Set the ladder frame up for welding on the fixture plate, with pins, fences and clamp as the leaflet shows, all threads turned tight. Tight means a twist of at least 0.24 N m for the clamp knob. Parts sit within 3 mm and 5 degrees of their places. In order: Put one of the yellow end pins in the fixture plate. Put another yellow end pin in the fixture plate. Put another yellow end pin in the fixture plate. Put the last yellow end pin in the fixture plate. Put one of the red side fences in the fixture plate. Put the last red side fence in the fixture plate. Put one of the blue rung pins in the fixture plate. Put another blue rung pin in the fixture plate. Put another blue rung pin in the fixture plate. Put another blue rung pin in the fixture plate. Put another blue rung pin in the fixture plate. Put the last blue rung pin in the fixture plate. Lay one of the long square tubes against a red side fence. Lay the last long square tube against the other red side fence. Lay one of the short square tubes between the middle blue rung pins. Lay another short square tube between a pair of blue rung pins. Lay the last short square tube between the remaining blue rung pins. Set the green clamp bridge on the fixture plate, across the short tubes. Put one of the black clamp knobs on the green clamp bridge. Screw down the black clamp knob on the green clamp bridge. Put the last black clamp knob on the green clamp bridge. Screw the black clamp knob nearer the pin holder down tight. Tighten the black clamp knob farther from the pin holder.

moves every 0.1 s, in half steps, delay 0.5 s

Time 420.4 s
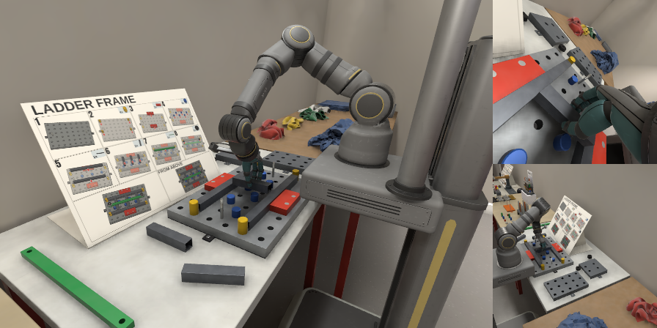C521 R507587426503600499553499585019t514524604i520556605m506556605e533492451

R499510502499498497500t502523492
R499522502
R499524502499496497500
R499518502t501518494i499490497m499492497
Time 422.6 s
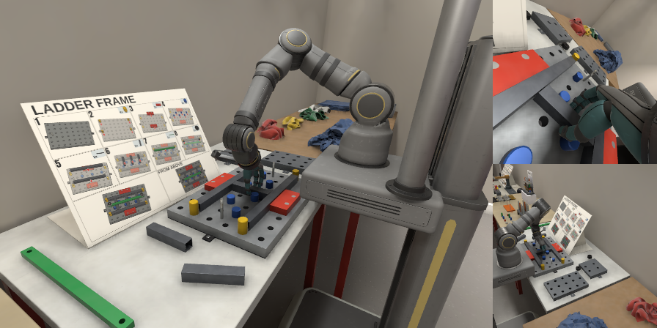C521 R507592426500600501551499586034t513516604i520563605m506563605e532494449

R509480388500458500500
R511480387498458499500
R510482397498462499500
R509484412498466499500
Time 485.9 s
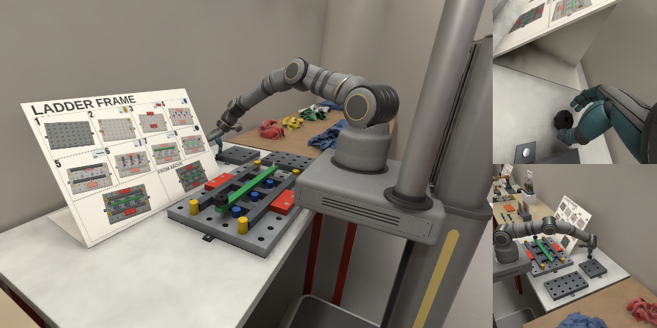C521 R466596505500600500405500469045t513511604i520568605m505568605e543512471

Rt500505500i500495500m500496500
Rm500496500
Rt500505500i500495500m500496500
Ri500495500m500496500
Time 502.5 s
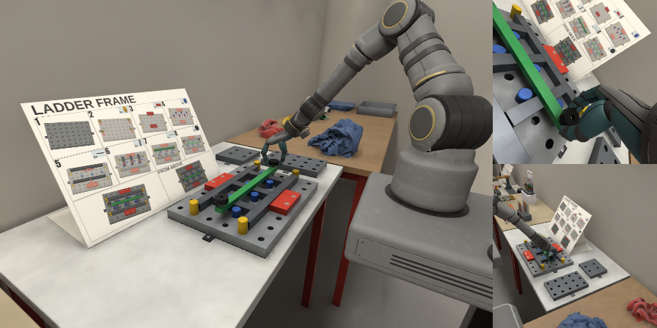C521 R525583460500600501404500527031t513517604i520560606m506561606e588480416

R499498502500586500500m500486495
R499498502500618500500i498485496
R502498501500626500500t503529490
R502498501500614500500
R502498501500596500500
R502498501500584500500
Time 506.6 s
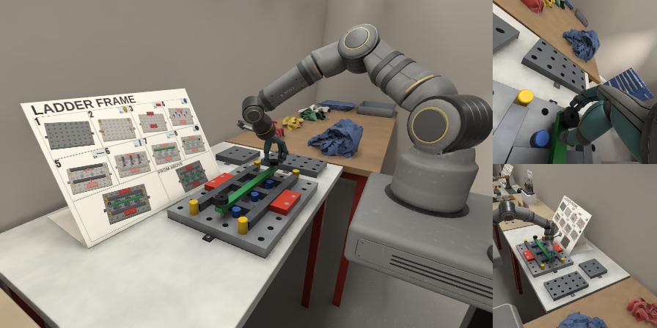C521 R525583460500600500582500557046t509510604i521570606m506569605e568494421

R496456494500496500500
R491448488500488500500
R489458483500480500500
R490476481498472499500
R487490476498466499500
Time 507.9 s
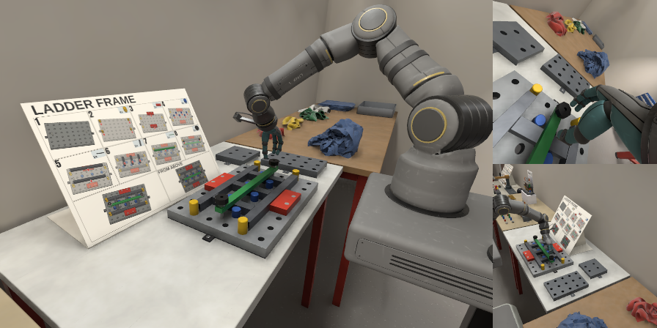C521 R521573453501600500560500580046t512510605i520569606m506569605e572485416

R475498457499454502500
R475500457499454502500
R475500459500454500500
R475498459500452500500
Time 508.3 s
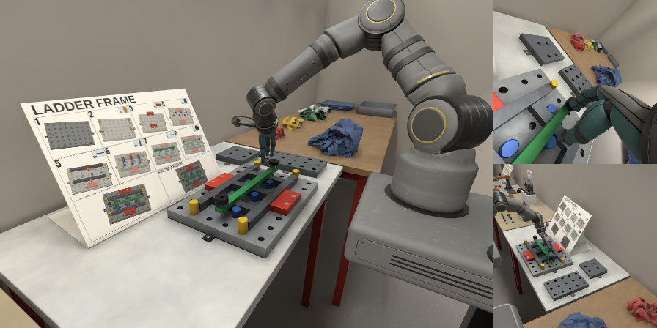C521 R517573446501600501535499594046t512510605i520569606m506569605e573481413

R475498459500452500500
R477498458500454500500e512490491
R475500457498454499500
R475498457500454500500
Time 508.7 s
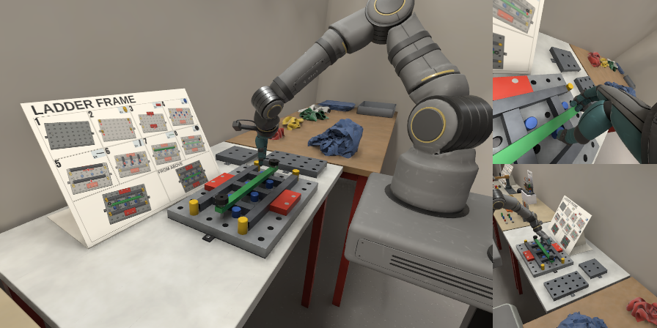C521 R513573438500600500508500600046t512510605i520569606m506569605e575478410

R475498459500452500500
R477498458500452500500
R475498459498452499500
R475498457497454501500
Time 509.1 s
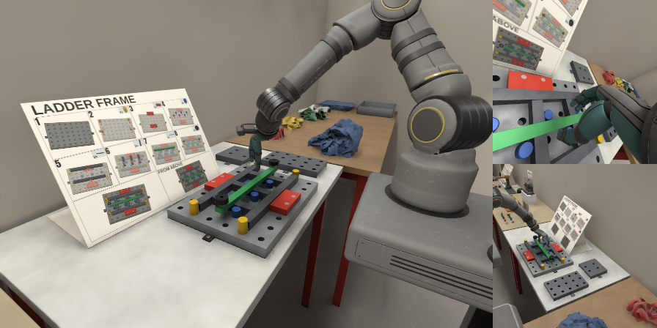C521 R508573431500600501479500598046t512510605i520569606m506569605e576476407

R475500459499454502500
R476500459499454502500e505500504
R475500457500452500500e504502506
R475498457498452499500e504504508
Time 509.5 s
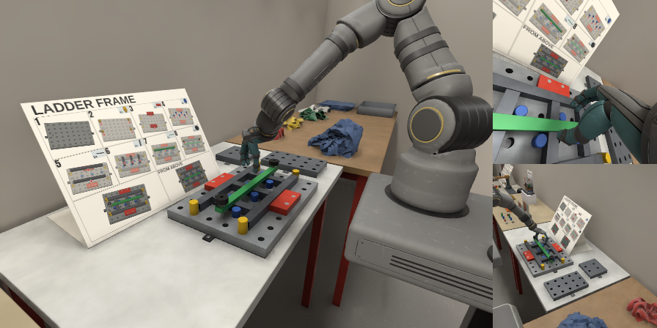C521 R504573423501600501453500588046t512510605i520569606m506569605e577474406

R475498457500452500500
R475498459500454500500
R476498459500454500500
R475498459498454499500
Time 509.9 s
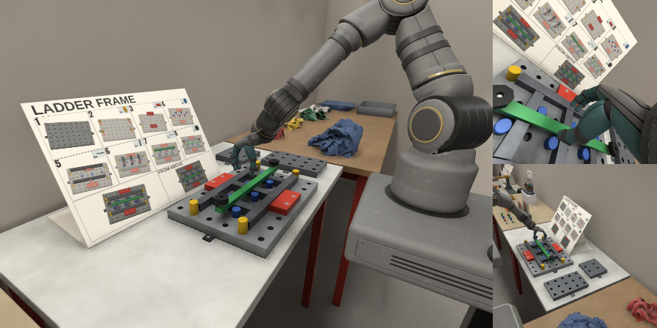C521 R500573416500600501430500572046t512510605i520569606m506569605e578474405

R475498459498452499500
R475500459499452502500
R476500461499452502500e492516516
R479502465499454502500e494520523
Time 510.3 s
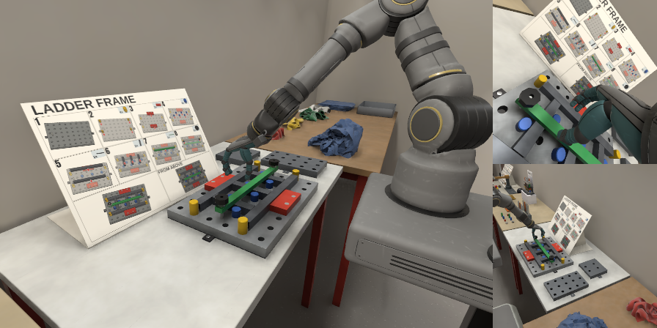C521 R495572408500600501413500549046t513510605i520569606m506569605e578474406

R480506467498454499500
R483514470500456500500
R485520476500460500500
R489522483500470500500
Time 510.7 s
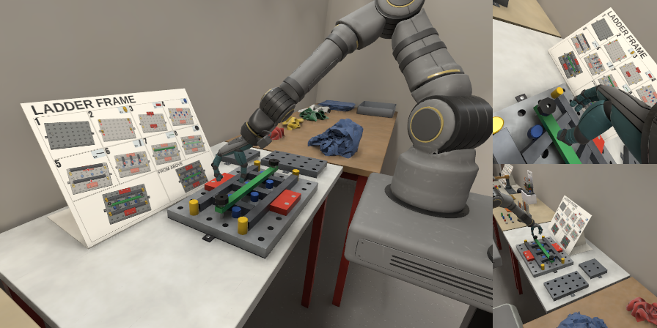C521 R491572401500600501403500522046t513510605i520569606m506569605e577475407

R495520492500480500500
R499514497
hold
hold
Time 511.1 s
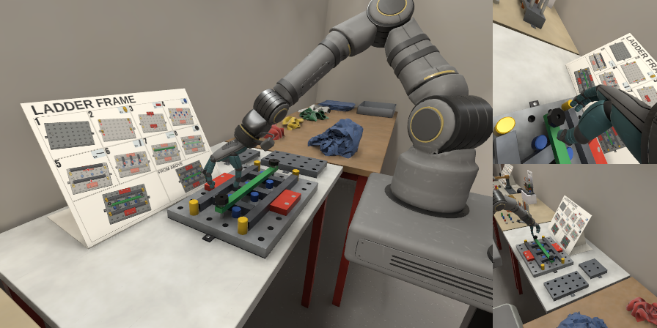C521 R488574395500600501400500495046t512510605i520569606m506569605e576479412

hold
R499510502498498499500
R499520502
R499528502
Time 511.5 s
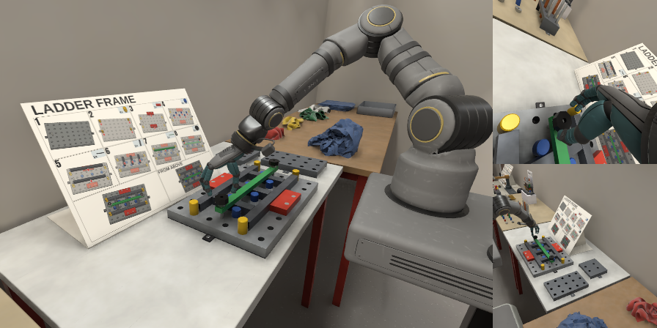C521 R487577393500600501401500484046t512510605i520569606m506569605e574485417

R500528500
R500520500
hold
R499502502
R501500503t500503500i500497500m500497500
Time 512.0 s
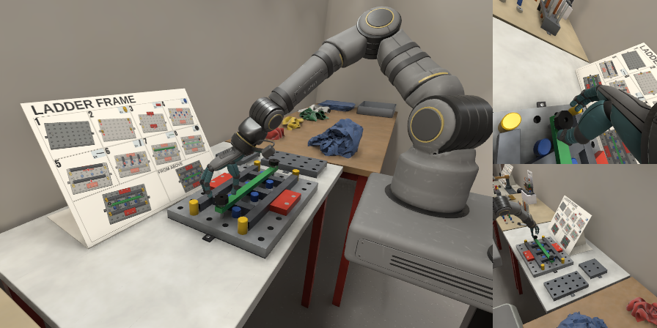C521 R487579393500600500401500483046t512510605i520569606m506569605e573486418

Rt500505500i500495500m500495500
Ri500495500m500495500
Rt500505500i500495500m500495500
Rt500504500i500494500m500495500
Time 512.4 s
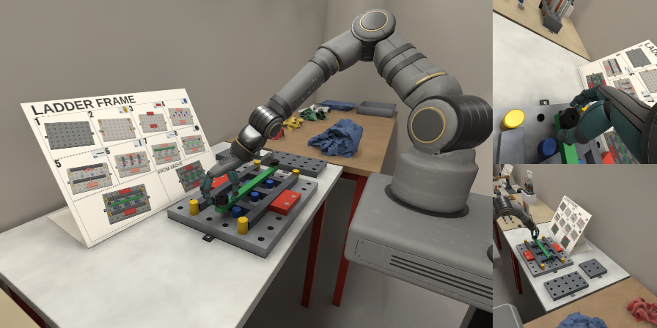C521 R487583393500600500401500483046t512510605i520569606m506569605e571487417

Rt500504500i500494500m500495500
Rt500504500i500494500m500495500
Rt500500499i500498500m500499500
Rt501511498i499494498m499495498
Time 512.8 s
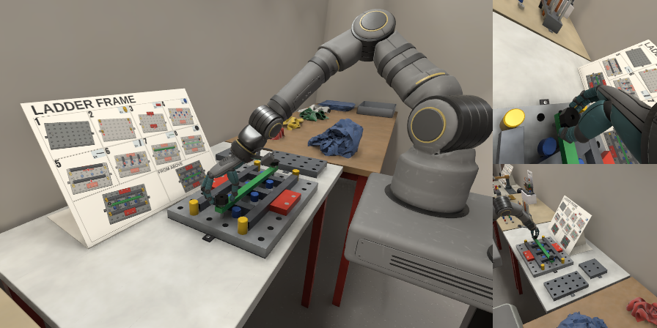C521 R487583393500600500401500483037t513514605i520564606m506564605e571487417

Rt502522494i498488497m499490496
R502500501500504500500t503530490i498484495m499485494
R502500501500522500500t503528490e500500500
R502500501500542500500t503529490i498483495m500485494e500508506
R499500502500558500500
R499498502499568502500t505528490
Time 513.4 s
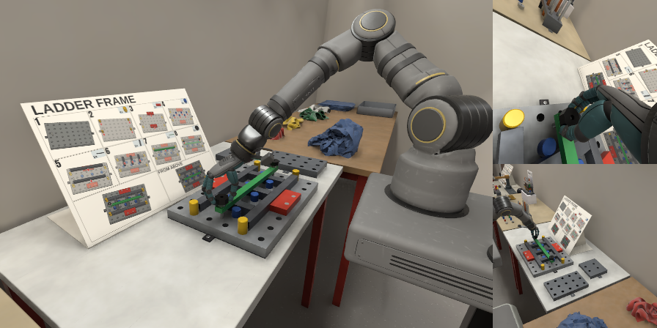C521 R487583393500600500401500483029t513518604i520560606m505560605e571487417

R499498502499590502500t507528490
R499498502501608503500
R499498502502608501500t510528490
R501498503502596501500
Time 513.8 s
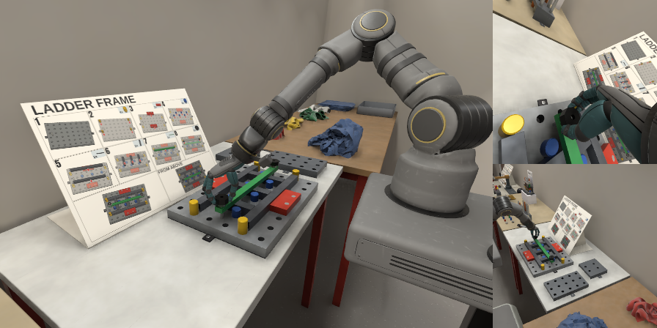C521 R487583393501600500400501497027t510520604i521559605m505560605e571487417

R501498503500584500500t512528489m498485494e446520472
R501498503500580500500t513529489
R502498501500580500500
R502498501500576500500t514528489
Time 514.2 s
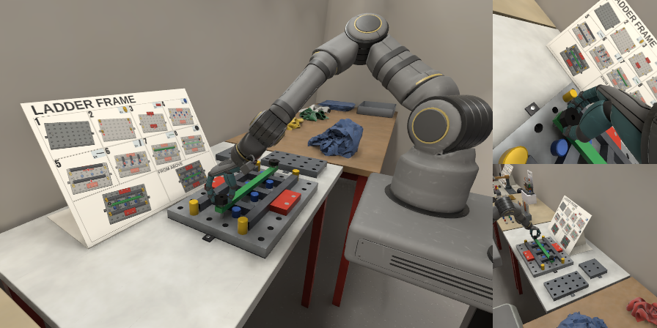C521 R487583393500600500413500549026t507520604i522557605m506559605e567489417

R502498501500554500500
Rt515528489i496485495m500486495
hold
Rt516529489
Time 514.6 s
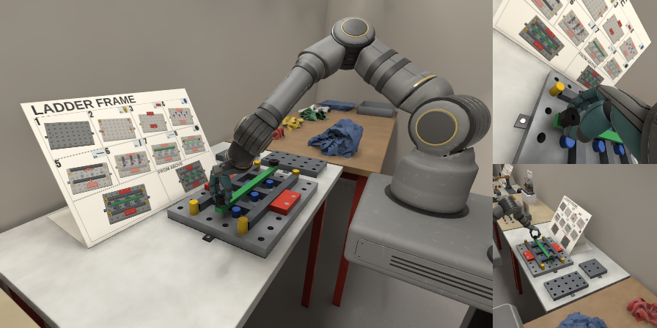C521 R487583393500600500448500585025t507520604i522557605m505559605e557492412

hold
Rt517529489i495484495
hold
R500498500501518498500t518529488
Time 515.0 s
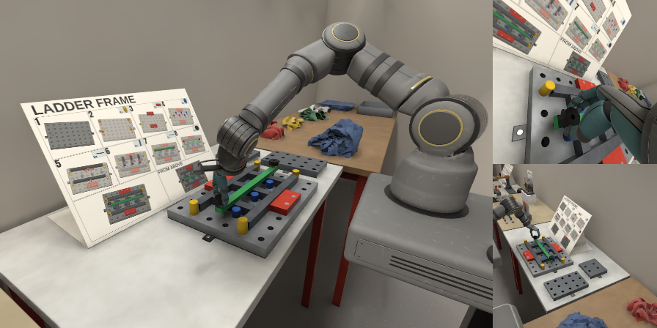C521 R487583393499600500474500596025t507521604i522557605m505559605e551495408

R500498500500544500500e474524489
R500498500500570500500
R500498500500582500500
R500498500500586500500
R500498500500588500500
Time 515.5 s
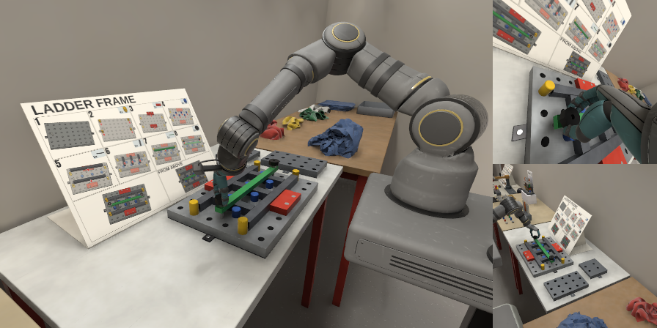C521 R487583393500600500474500596025t508520604i521558606m505559605e551495408

R500498500500574500500
R500498500500546500500
R500498500500522500500
hold
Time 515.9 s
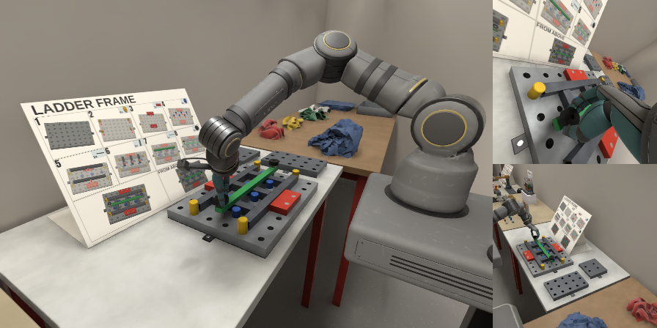C521 R487583393500600500511500599025t508520604i520558606m505559605e546499405

Rt521529488i497482493m499485494
hold
Rt511515497i498491498m499492498
Rt499500500i499500500m499500500
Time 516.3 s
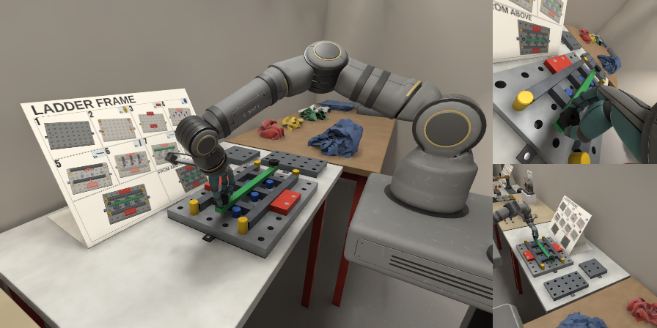C521 R487583393500600500545500589025t505521603i521558606m506559605e541505401

Rt500499500i499502500m500501500
Rt501498500i499502500m500502500
Rt502498500i499502500m500502500
Rt502497500i499502500m500502500
Rt504491501i499508500m500508500
Rt506491501i499510500m500508500
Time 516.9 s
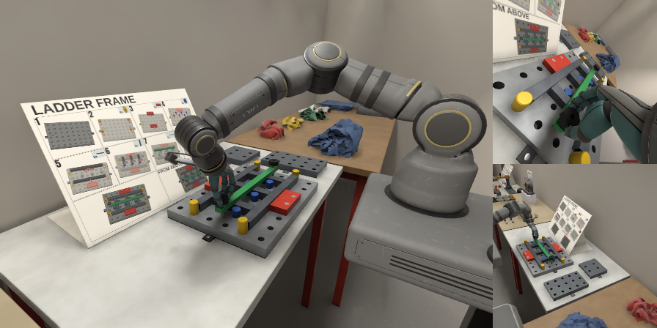C521 R487583393500600500547500588026t504520603i522558606m506559605e541505401

Rt506494501i499507500m500506500
Ri500502500m500501500
hold
Rt502500500
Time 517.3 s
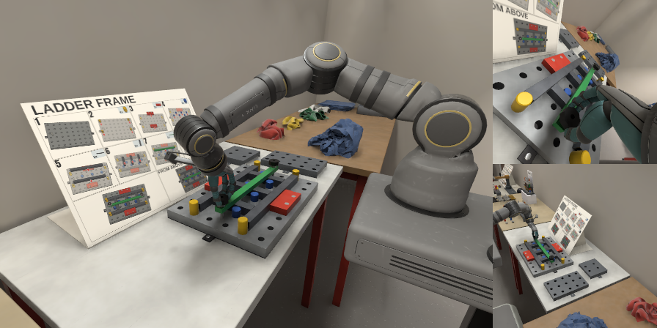C521 R487583393500600500548500588031t505518603i521561606m506562605e541505401

R501492503i500499500
R501480503
R502454501
R502424501
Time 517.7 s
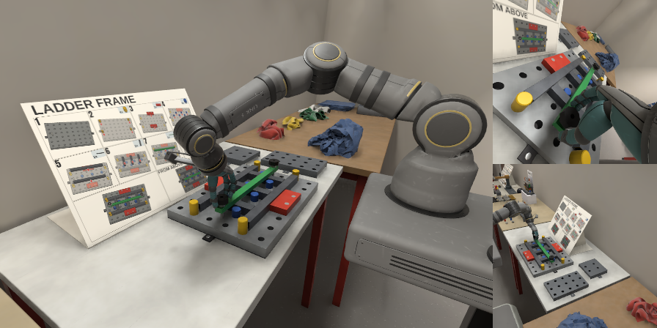C521 R487583393500600500548500588047t511510604i520569606m506569606e541505401

R518400496
R543388492e549420501
R569392487e564410500
R580404485
R575426487
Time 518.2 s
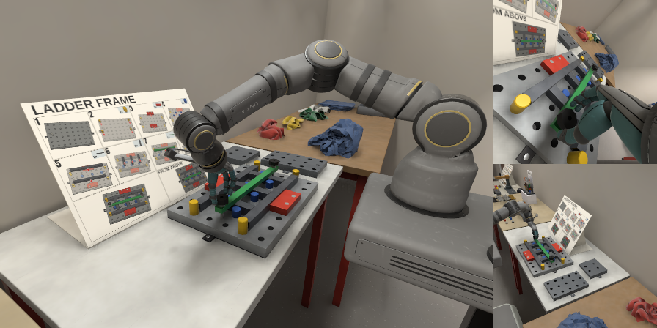C521 R487580393500600500548500588046t513510604i520568606m506568606e542503401

R557448491
R536470494
hold
hold
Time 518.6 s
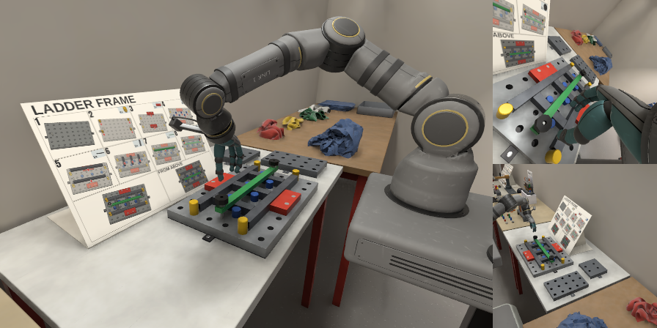C521 R492562392499600500548500588046t513510604i520568606m506568606e549491401

hold
hold
hold
R501498503
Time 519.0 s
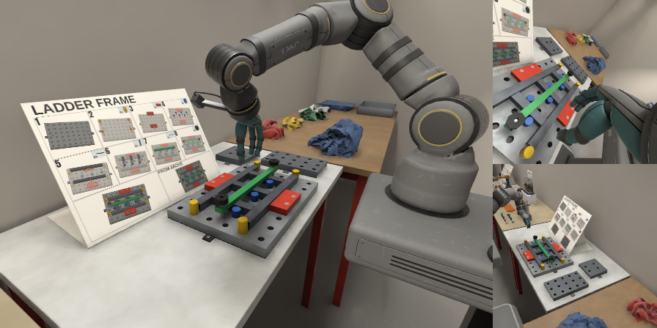C521 R503551390499600500548500588046t513510604i520568606m506568606e559481401

hold
hold
hold
hold
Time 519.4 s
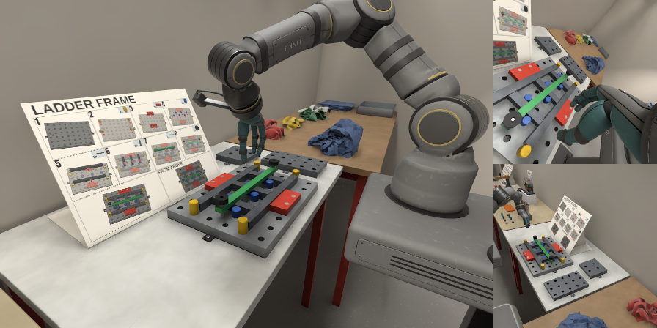C521 R504551390500600500548500588046t513510604i520568606m506568606e559481401

hold
hold
hold
hold
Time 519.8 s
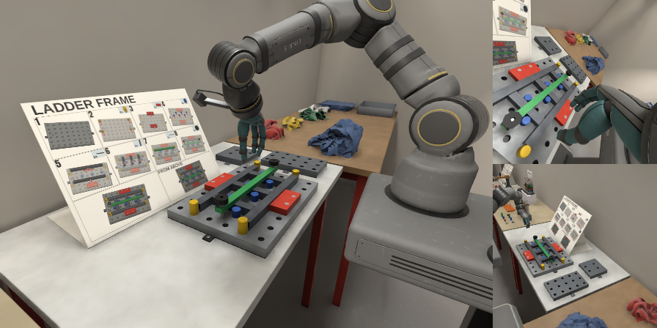C521 R504551390500600500548500588046t513510604i520568606m506568606e560481401

done
